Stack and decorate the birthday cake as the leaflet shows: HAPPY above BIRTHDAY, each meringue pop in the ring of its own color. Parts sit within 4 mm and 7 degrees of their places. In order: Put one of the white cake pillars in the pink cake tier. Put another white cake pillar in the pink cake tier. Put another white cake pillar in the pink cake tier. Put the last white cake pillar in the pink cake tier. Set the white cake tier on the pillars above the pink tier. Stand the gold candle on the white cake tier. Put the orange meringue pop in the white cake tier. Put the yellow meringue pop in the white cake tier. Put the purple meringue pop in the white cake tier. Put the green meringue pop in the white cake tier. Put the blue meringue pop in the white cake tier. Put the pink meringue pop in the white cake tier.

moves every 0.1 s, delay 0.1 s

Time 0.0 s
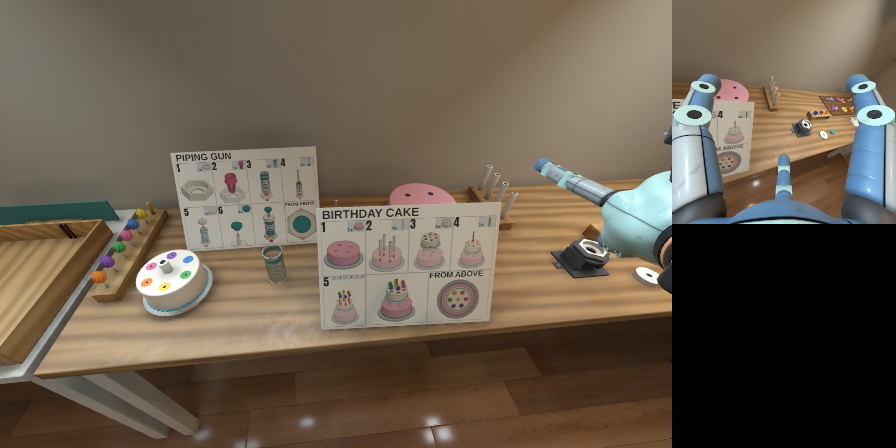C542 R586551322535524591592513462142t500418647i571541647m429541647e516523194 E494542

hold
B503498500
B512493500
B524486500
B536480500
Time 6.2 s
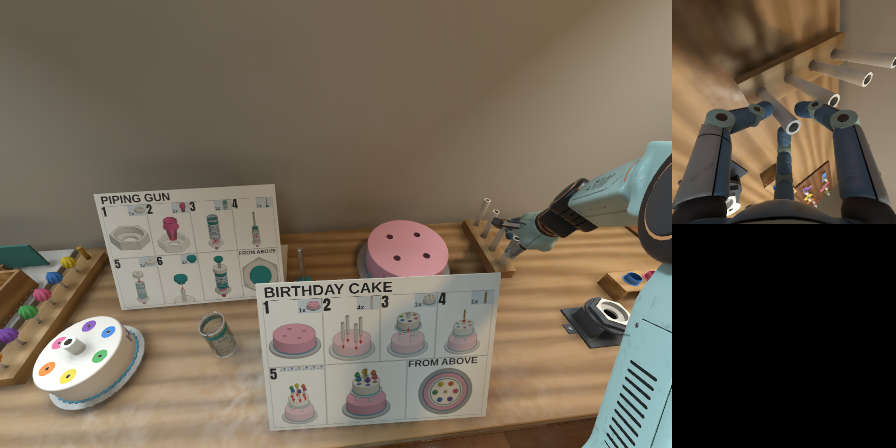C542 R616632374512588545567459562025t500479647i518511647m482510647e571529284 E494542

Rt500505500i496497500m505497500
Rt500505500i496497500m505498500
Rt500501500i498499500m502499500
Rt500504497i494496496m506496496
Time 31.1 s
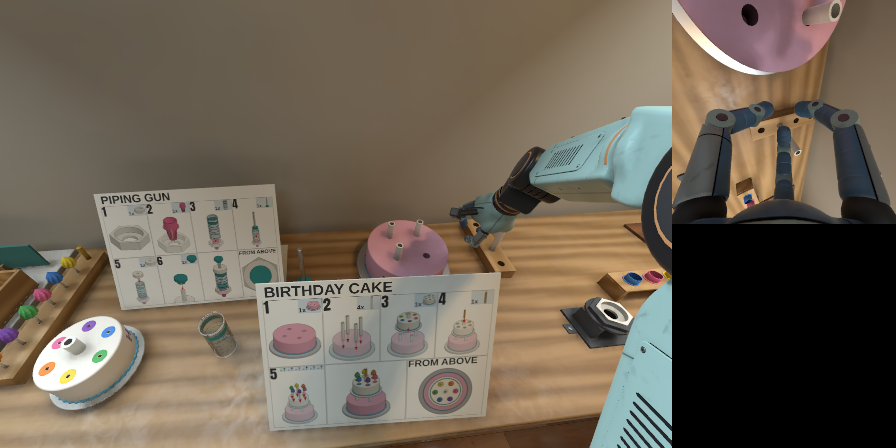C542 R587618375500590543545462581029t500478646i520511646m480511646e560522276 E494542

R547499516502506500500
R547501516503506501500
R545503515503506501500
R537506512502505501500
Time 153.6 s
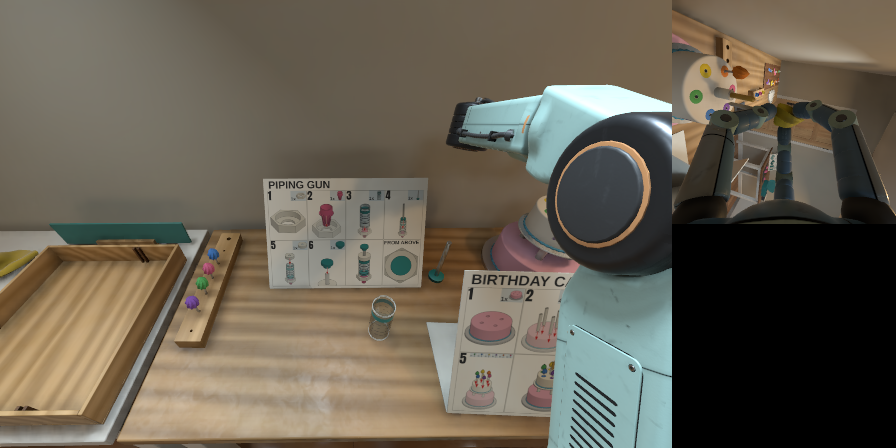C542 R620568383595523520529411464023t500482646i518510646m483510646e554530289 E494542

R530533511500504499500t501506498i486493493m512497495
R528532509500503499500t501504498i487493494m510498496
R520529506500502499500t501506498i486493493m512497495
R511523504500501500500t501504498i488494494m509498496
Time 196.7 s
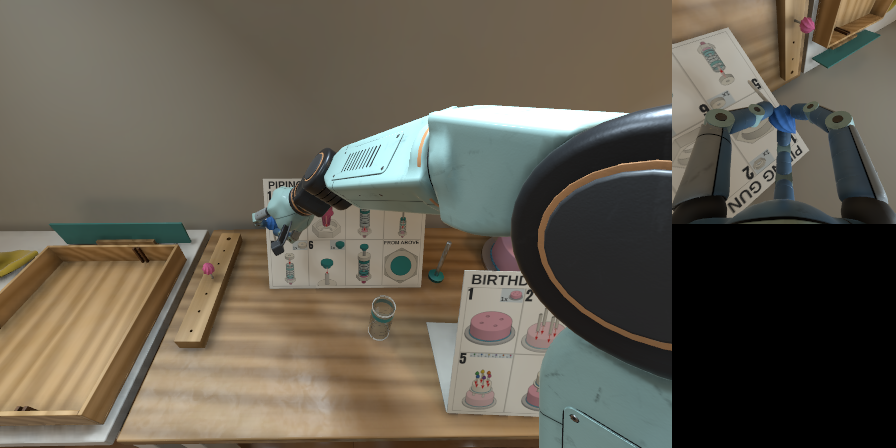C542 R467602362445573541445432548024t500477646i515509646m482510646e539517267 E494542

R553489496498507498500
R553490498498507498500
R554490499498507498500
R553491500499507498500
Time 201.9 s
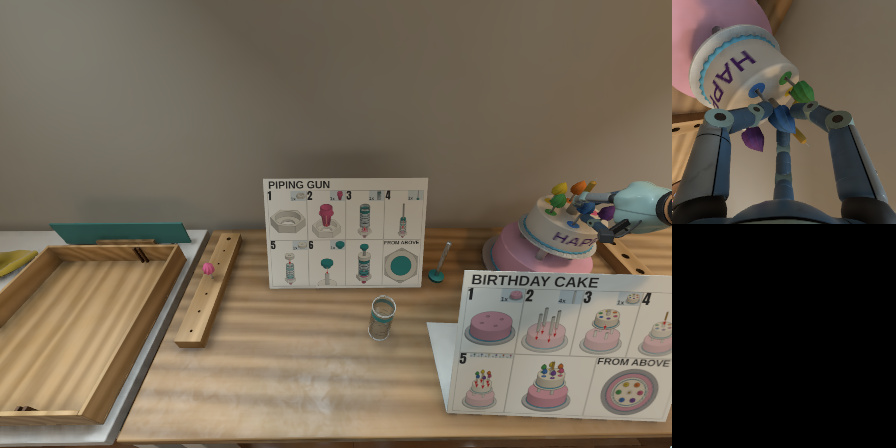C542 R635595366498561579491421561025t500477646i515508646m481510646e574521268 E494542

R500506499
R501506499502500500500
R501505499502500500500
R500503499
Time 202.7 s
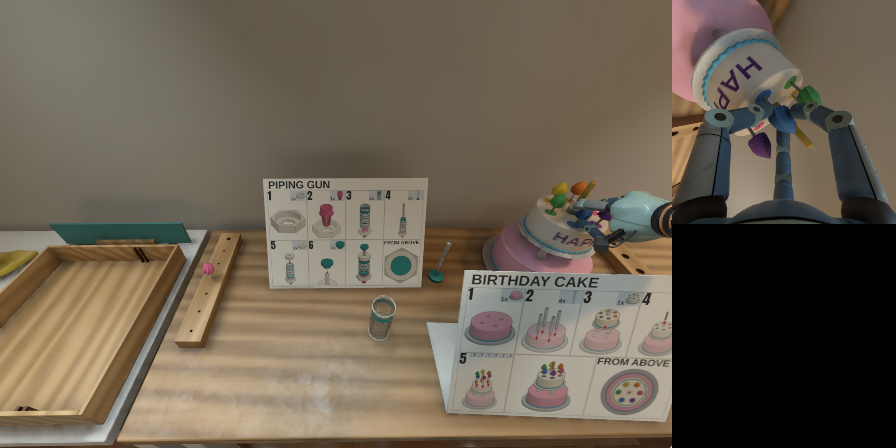C542 R635597366498558581491419558025t500477646i515508646m481510646e575521268 E494542

Rt500502499i499498499m502498499
Rt500499500i501500500m499501500
Rt500497500i503501500m497502500
hold
hold
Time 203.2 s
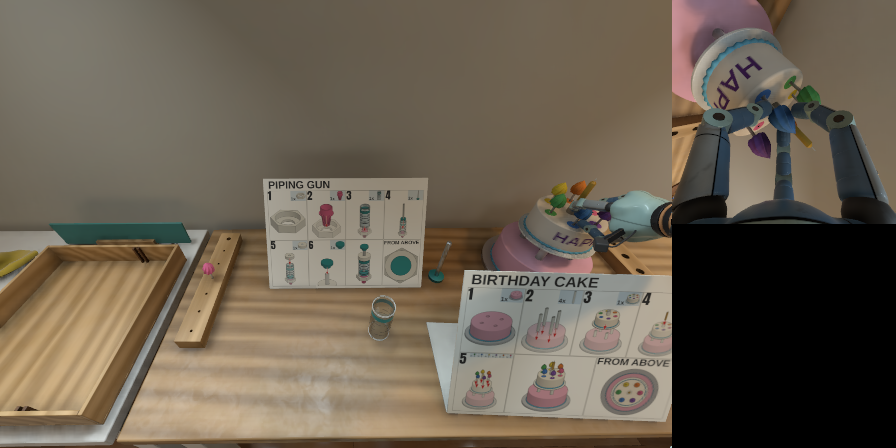C542 R635597366498558581491419558030t500474646i517509646m479511646e575521268 E494542

R500499499t500501500i505503500
R497492492t500501500i505503500m499501500
R492484486499499500500t500500501i504503500
R476483486497496500500
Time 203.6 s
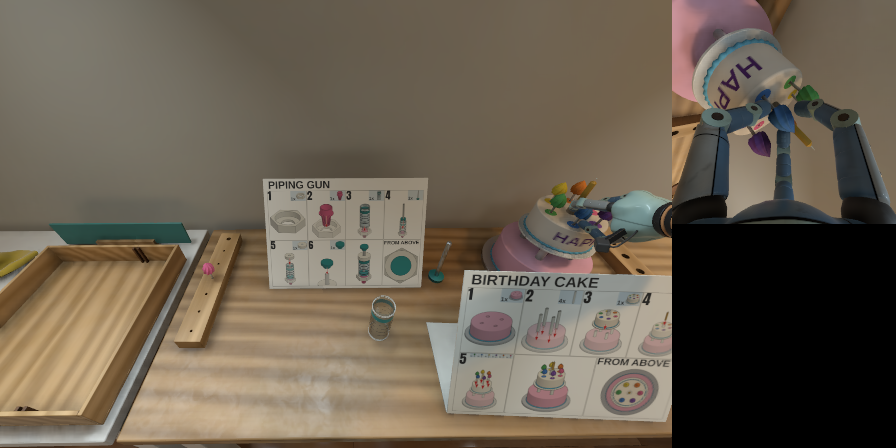C542 R634595363498558581491419558034t500475646i522512646m478512646e572519266 E494542

R459486491495493500500t500499500
R449490497495492500500
R446494500495492500500
R446497502495491500500
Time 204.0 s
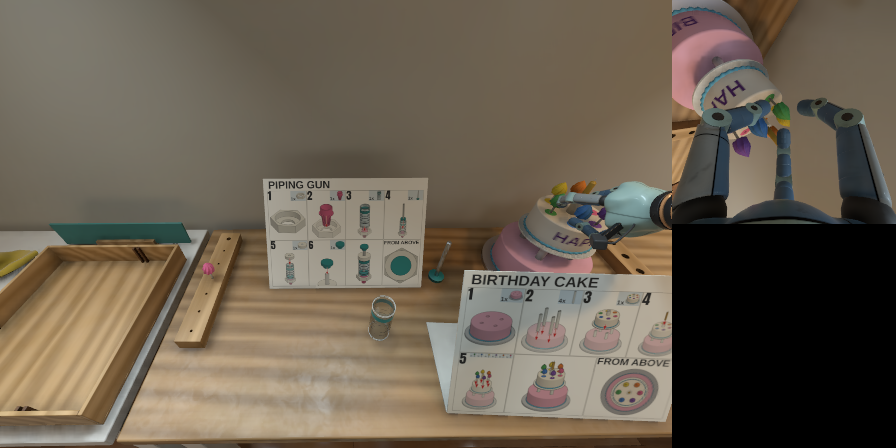C542 R616590360490563577485423562036t500474646i523513646m477513646e561514259 E494542

R446499503495491500500
R446500503495491501500
R447501503496491501500
R446503504496491501500
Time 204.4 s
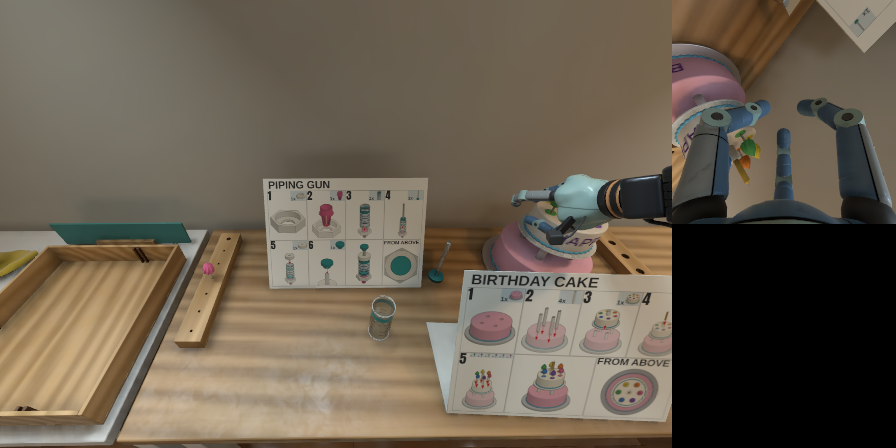C542 R592590361481568571477427564036t500473646i523513646m477513646e554512254 E494542

R445503504496491501500
R446504503497491501500
R446505502497491502500
R446506502497491502500
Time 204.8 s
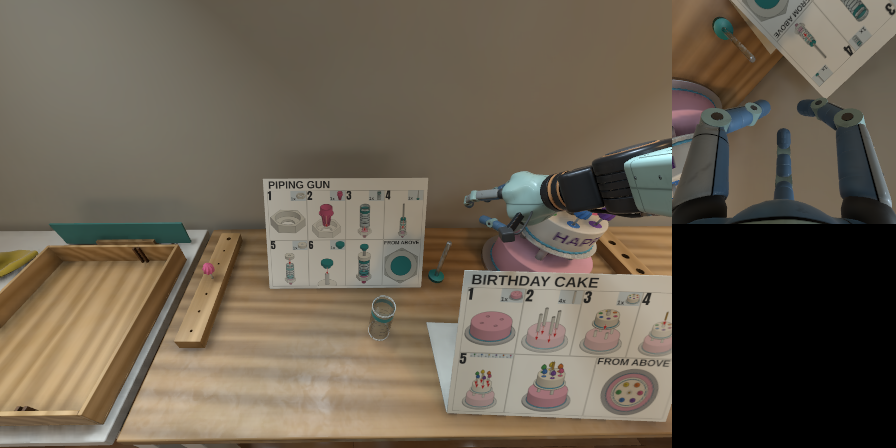C542 R568591362472572564470430565036t500473646i523513646m477513646e550511251 E494542

R447506502497492501500
R447507502498492501500
R447508501498491502500
R447509501498491502500
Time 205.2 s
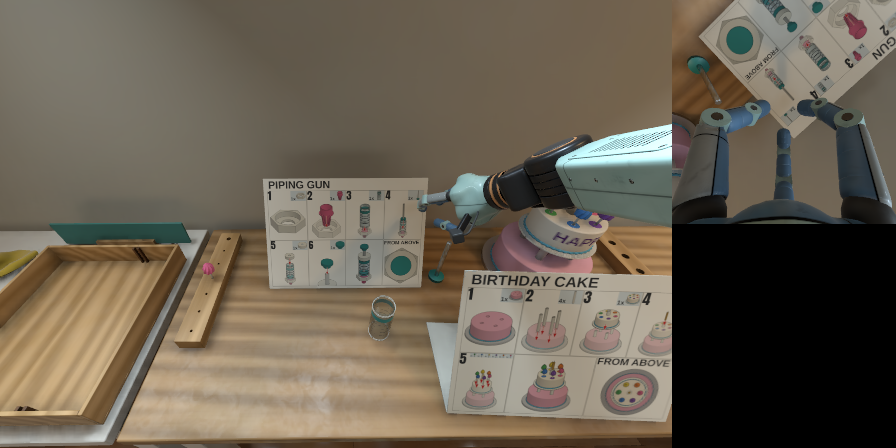C542 R544594362464573557463432563036t500473646i523513646m477513646e550511251 E494542

R447509501498492502500
R447509500499492502500
R446509500499492502500
R447509500499492502500
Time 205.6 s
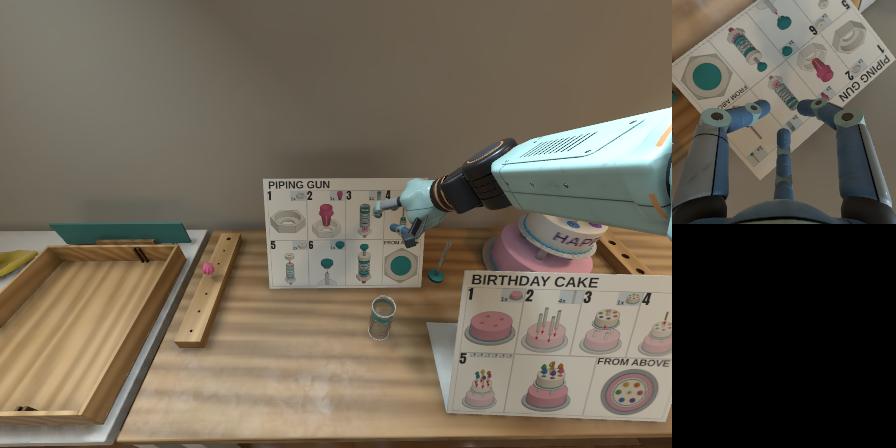C542 R521598362456574551456433560036t500473646i523513646m477513646e549512254 E494542

R447509500499492502500
R447509499499492503500
R448509499499492503500
R448509499500492502500
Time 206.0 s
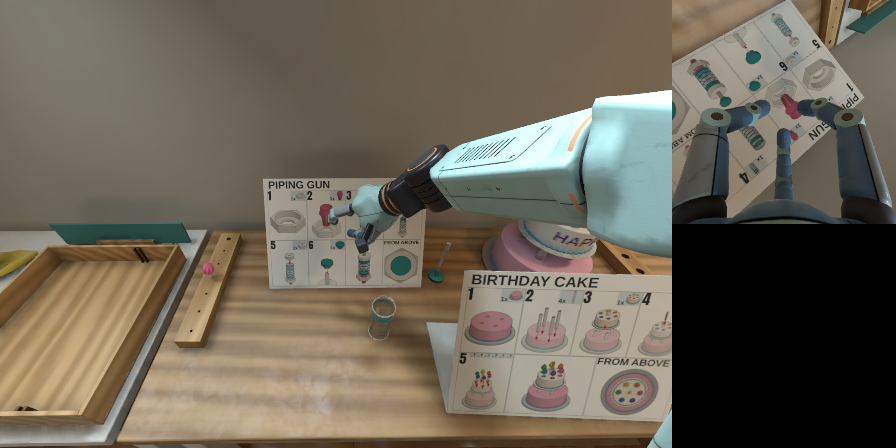C542 R497602361448574544452433556036t500473646i523513646m477513646e546515261 E494542

R446510498500492502500
R446510498500492502500
R447509499500492502500
R446510499500492503500
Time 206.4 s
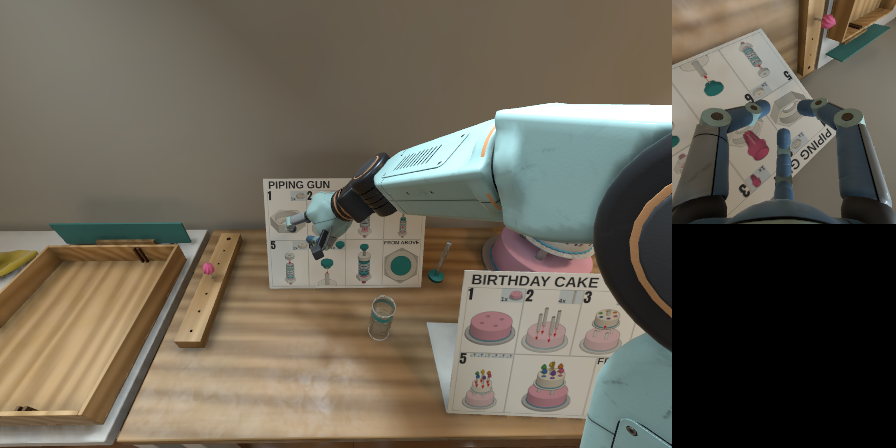C542 R474606360442573537447432550036t500473646i523513646m477513646e539519269 E494542

R446511499500493503500
R447512499500493502500
R448512499500493502500
R448515499500493503500
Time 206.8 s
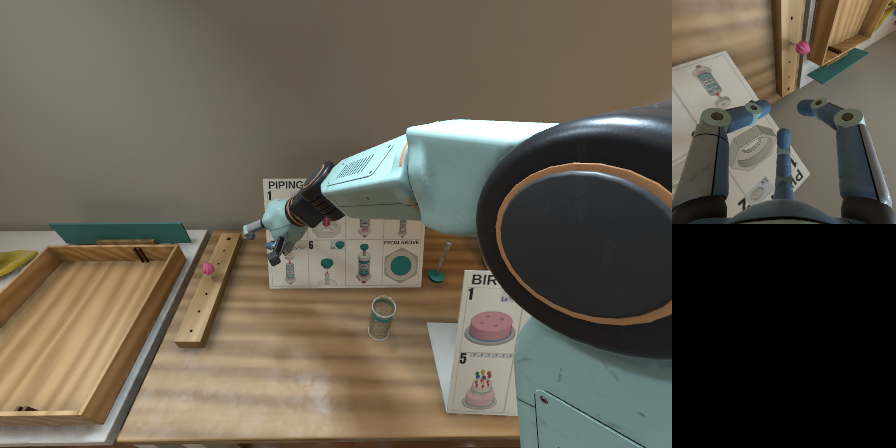C542 R450611359437571530443431545036t500473646i523513646m477513646e529525278 E494542

R449518500500493503500
R451522501501494502500
R454526502501495502500
R465527503500497502500
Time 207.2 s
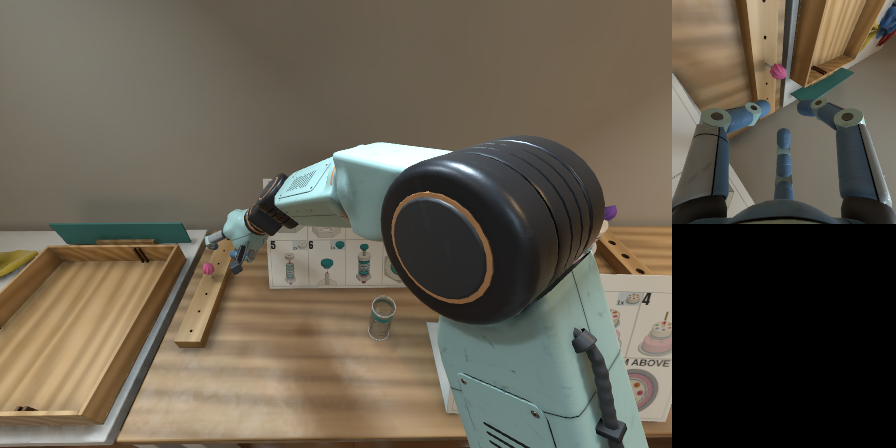C542 R428619358432570524441429539036t500473646i523513646m477513646e517535286 E494542

R477526503500498502500
R489516503
hold
hold
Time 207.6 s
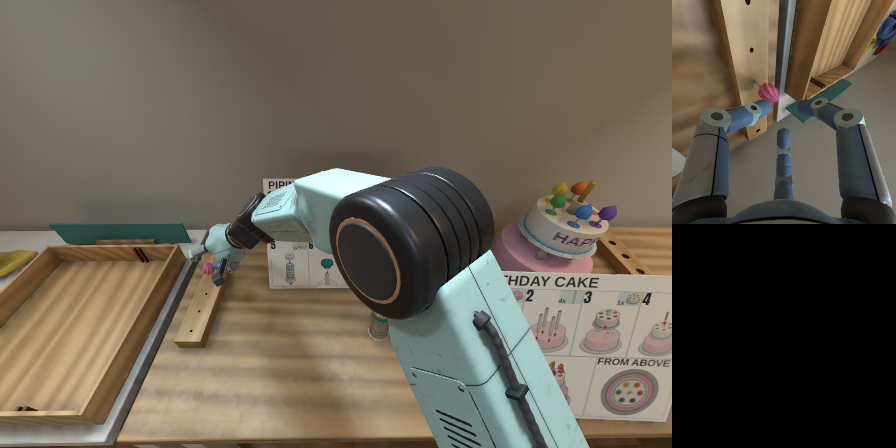C542 R419628359430568522441428537036t500473646i523513646m477513646e512541289 E494542

hold
R498510501
R496521502
R493525503
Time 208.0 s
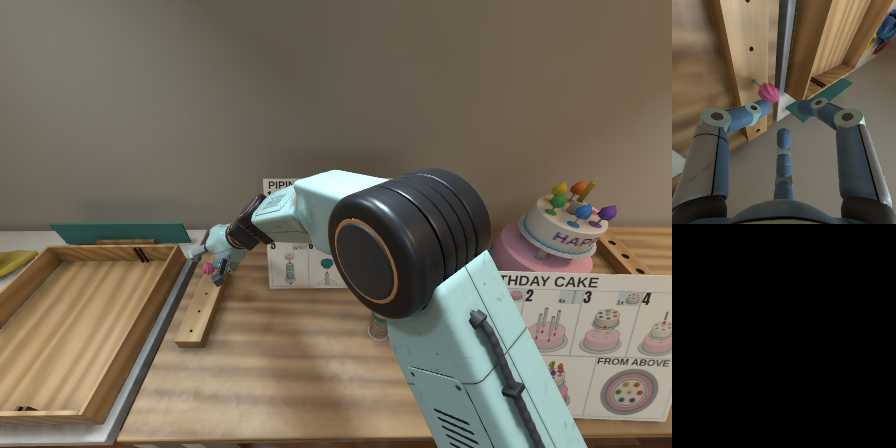C542 R419631359430568522441428537036t500473646i523513646m477513646e511544291 E494542

R491523503501501500500
R490518503
R491513503
R494507502
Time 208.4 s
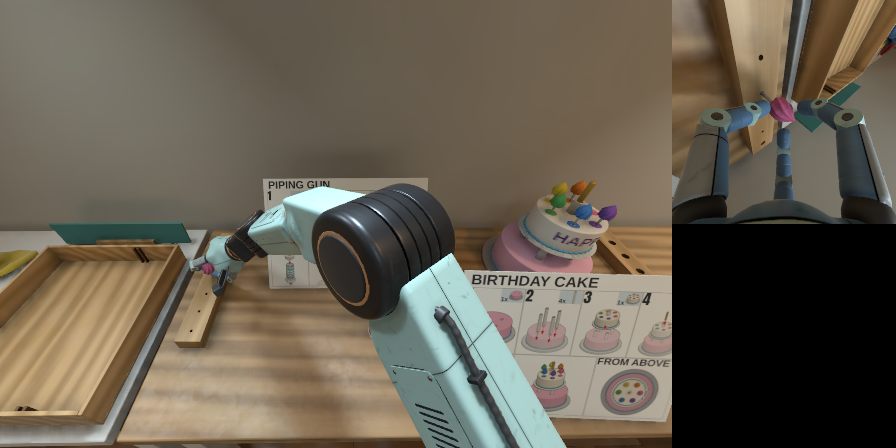C542 R415640361430568523441428537036t500473646i523513646m477513646e507550294 E494542

hold
hold
Rt500504500i496498500m503498500
hold
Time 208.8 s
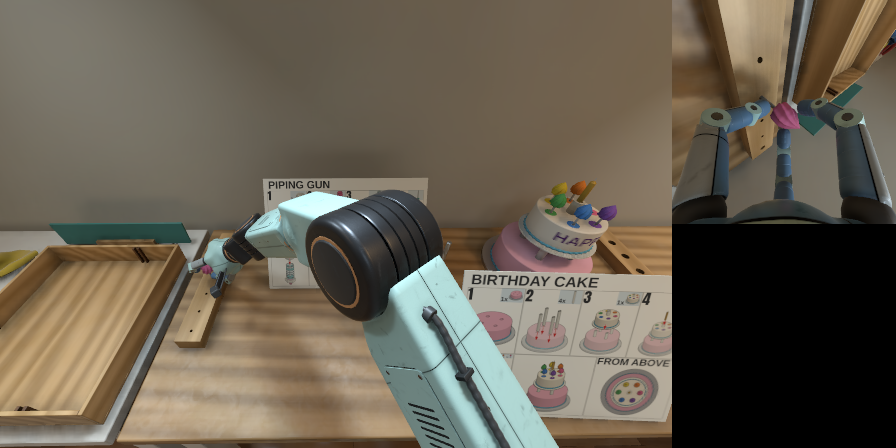C542 R414641361430568523442428537035t500474646i522513646m478512646e506550294 E494542

Rt500504500m503498500
Rt500504500i496498500m504498500
Rt500504500i496498500
Rt500499500m501500500
Rt500502499i497498499m503499499
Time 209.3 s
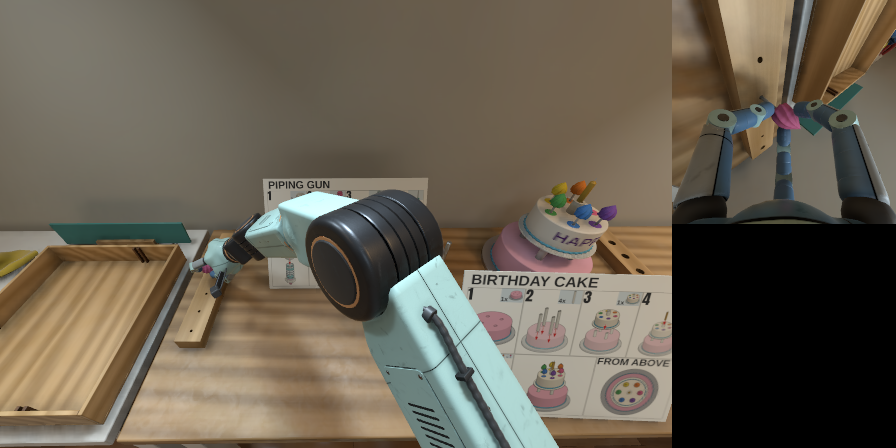C542 R414641361430568523442428537027t500478647i518510647m481511647e506550294 E494542

Rt500507497i492495496m508496496
Rt500509496i491495495m510495495
Rt500507497
Rm509495496
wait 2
R500489500
R501477500
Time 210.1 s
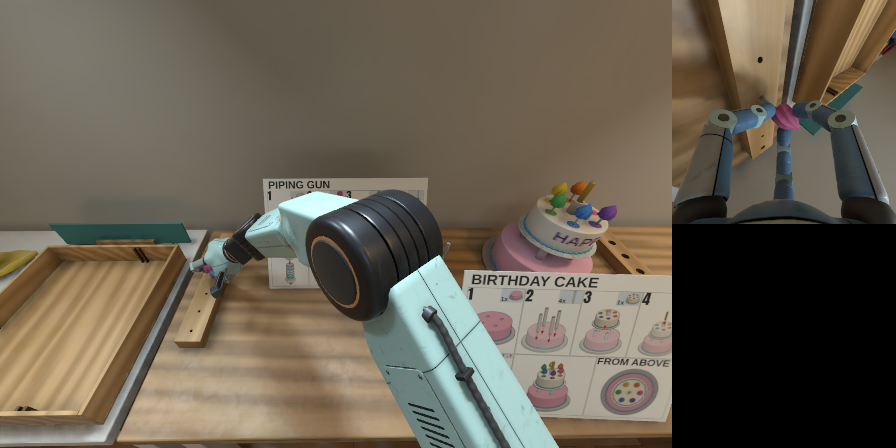C542 R414640361430568523442428537024t500480646i517510646m482510646e507549293 E494542

R505468500
R511464501499501500500
R525465502498502499500t500504499i495497498
R539467503498503499500t500503499i496498499m504498499
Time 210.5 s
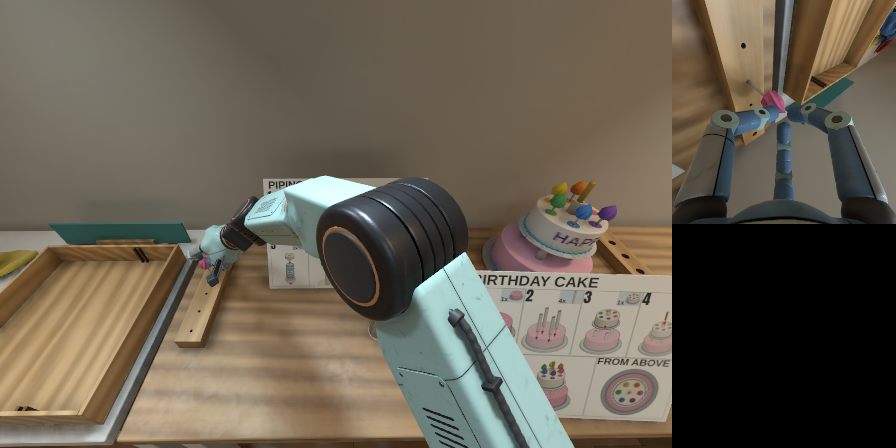C542 R418626361431568523442428538009t500486644i510506642m490506642e513541289 E494542

R544471503498504500500t500498503i503502504m497502504
R529483501499503500500t500498503
R510495500t500499503i502501504m498501504
R500501500499500499500t500503501i499499502m501499502
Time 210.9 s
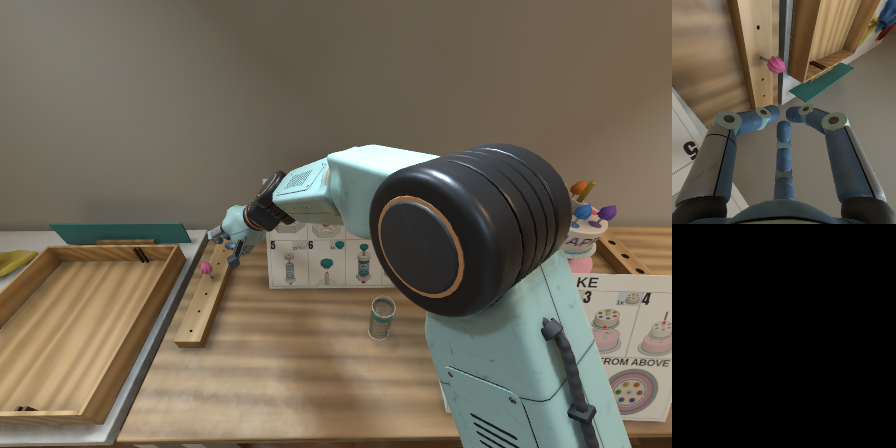C542 R432616362432569525444429542012t500485646i511507646m488507646e520533285 E494542

Rt500504500i497498500m503498500
Rt500505500i495497500m505497500
Rt500505500i495497500m505497500
Rt500505500i496497500m505498500
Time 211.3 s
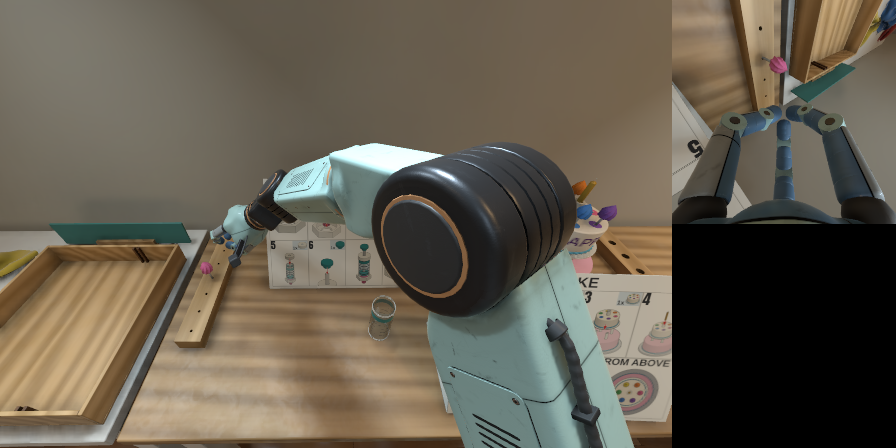C542 R432617362432570525443430543004t500490647i508505647m491505647e521533285 E494542

R499501500t500497500i503502500m498502500
R495504499m497502499
R491506498500499499500t500495499i505503499m495503499
R490507497500499498500t500494500i506503500m494503500
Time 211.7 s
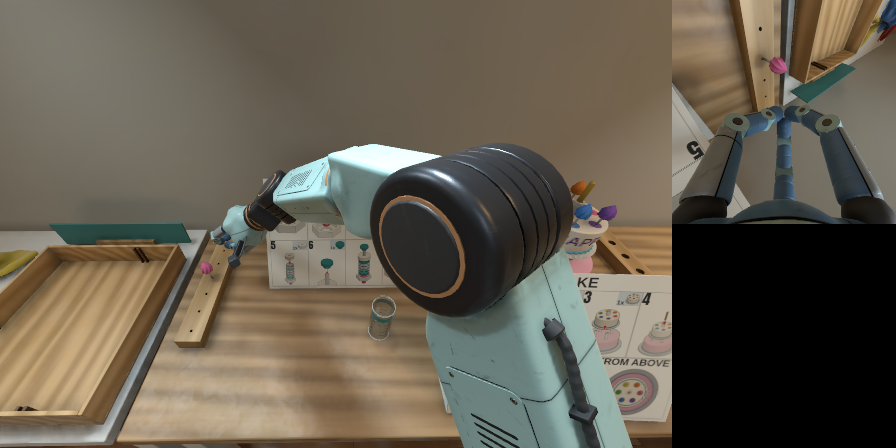C542 R431618362433570524443430543006t500488647i509506647m491506646e519534286 E494542

R491507498500499498500t500494500i506503500m494503500
R490507498500498498500t500492500i507504500m493504500
R488507497500498498500t500494500i506503500m494503500
R486509496500498497500t500492500i508505500m492504500
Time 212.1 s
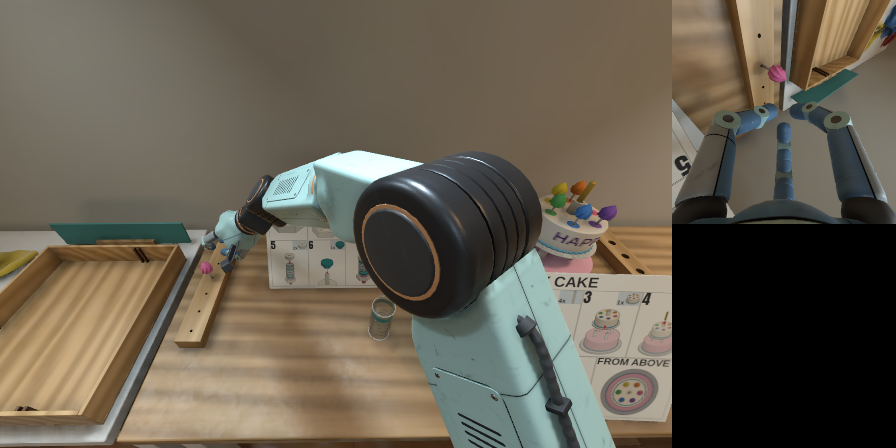C542 R426621361434572523440432541022t500480646i516509647m484509646e516537287 E494542

R484511496500498496500t500494500m494503500
R483513498500498497500m496503500
R486514499499498498500
R493508500
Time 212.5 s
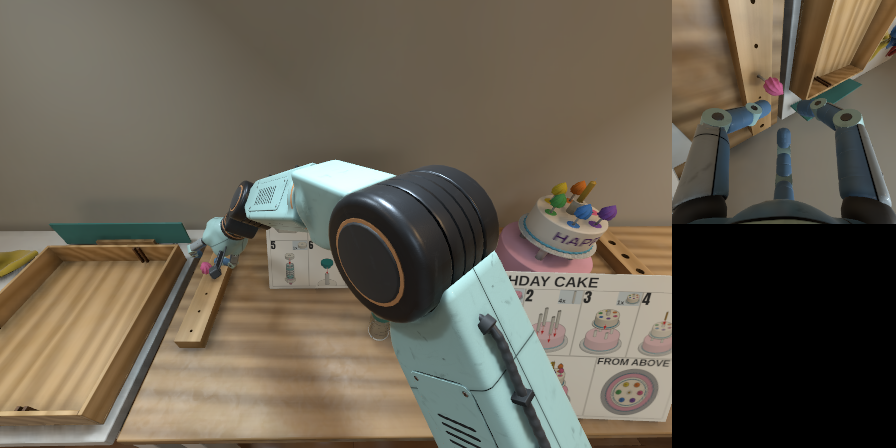C542 R420626359437575520435435540037t500474646i523513647m477513646e511542289 E494542

R498502500
hold
hold
R496510501
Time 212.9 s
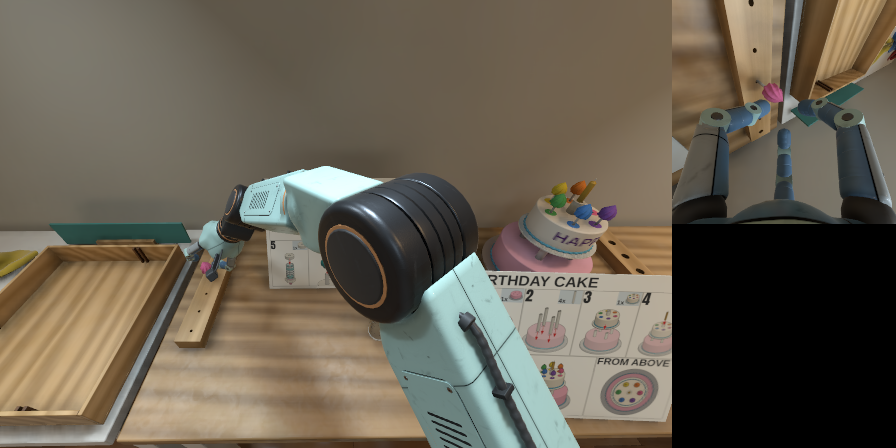C542 R419627359437575520435435540037t500473646i523513647m477514646e510543289 E494542

R493520502501500500500
R490524503
R490523503
R490519503
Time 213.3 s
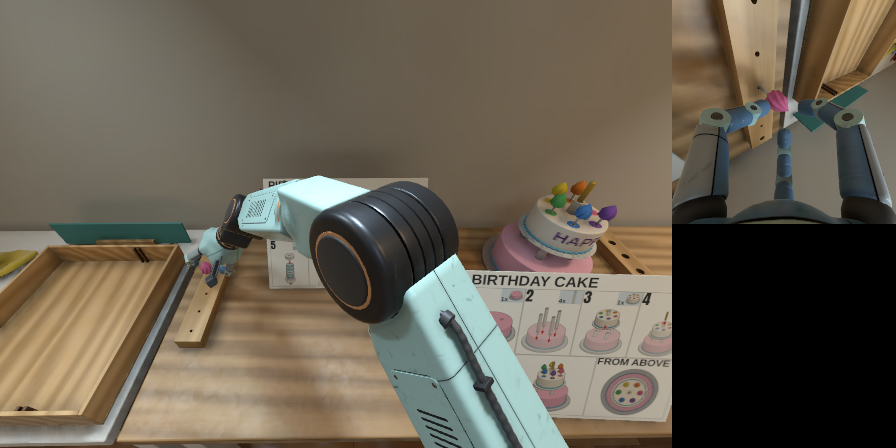C542 R415635360437575520435435539037t500473646i523514647m477514646e506549292 E494542

R491514503
R495508502
hold
hold
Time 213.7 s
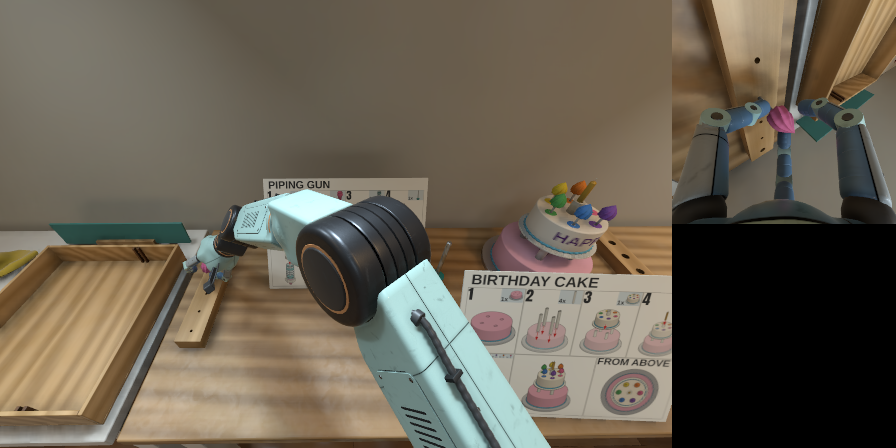C542 R412641361437575520435435539037t500473646i523514647m477514646e504552294 E494542

Rt500505500i496497500m504498500
hold
Rt500499500i496497500m504497500
Rt500498500i495498500m504497500
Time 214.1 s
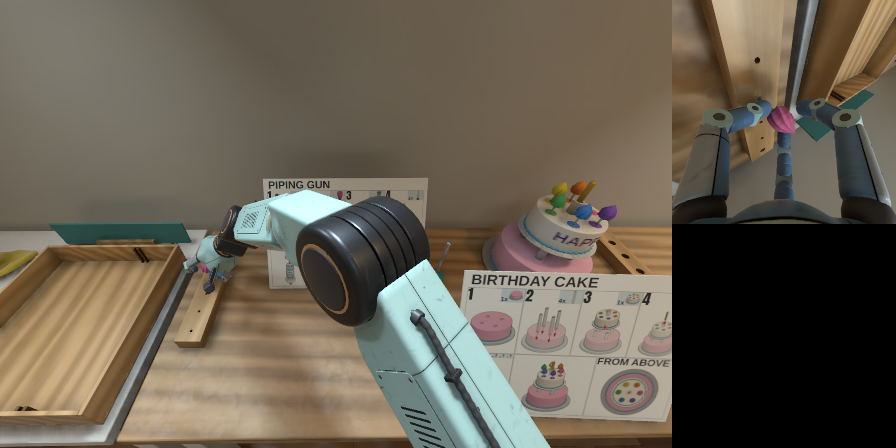C542 R412641361437575520435435539031t500475647i520511647m480512646e504552294 E494542

Ri495498500m500499500
R500500500500500499500i495498500m499500500
Ri495497500
Ri495497500
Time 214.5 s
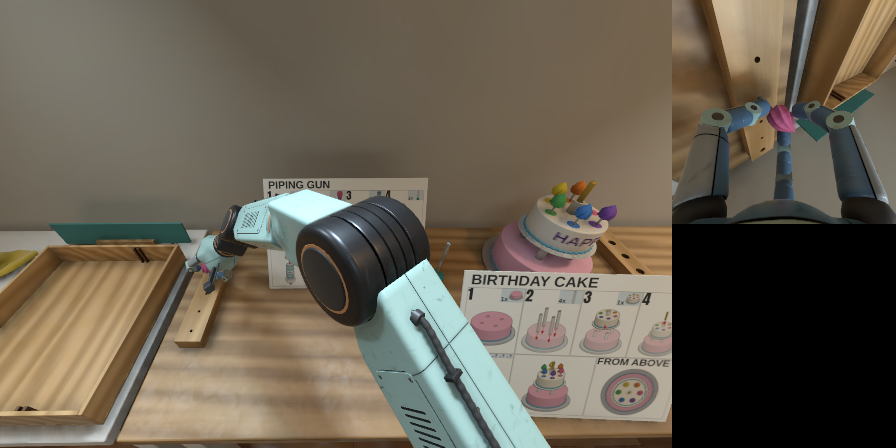C542 R412640361438576520434435539029t500473647i515509647m480511647e504552293 E494542

Rt500502499i499499499m501499499
R500501500t500505498i495497497m506497498
Rt500507498i495496496m507496497
Rt500507498i493495496m508496497
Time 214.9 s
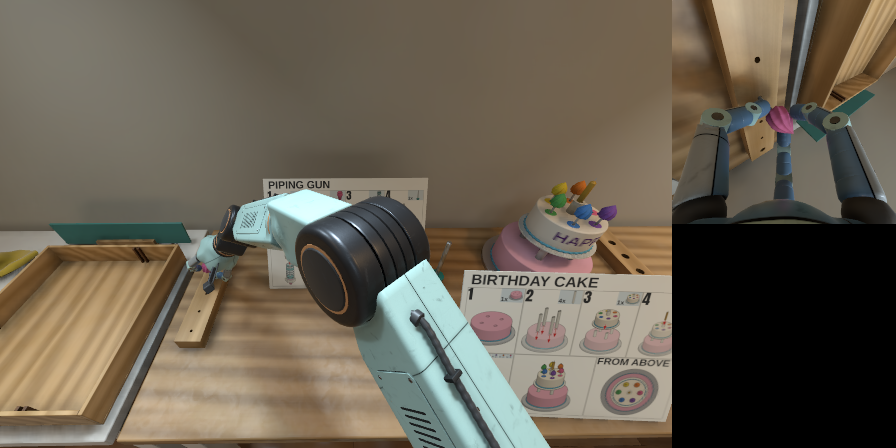C542 R412641361438576520434436539026t500474646i513508646m481511646e504552294 E494542

Rt500507498i492494496m508495497
Rt500508497i492494495m509494496
hold
R500498500m508494496
